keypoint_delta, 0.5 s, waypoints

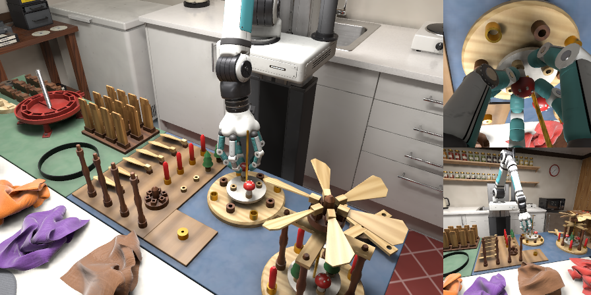R 45 580 760, 9 97 -23, 21 -24 -95, 28, tips 0 -9 146, 31 -10 146, 17 23 146, -17 23 146, -25 -8 147. Base. Camera 1509, -1 57 82, 100 2 0

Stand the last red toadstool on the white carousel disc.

R499507500503495487496503515t500504498i500500500m496496498r503496498l500500500
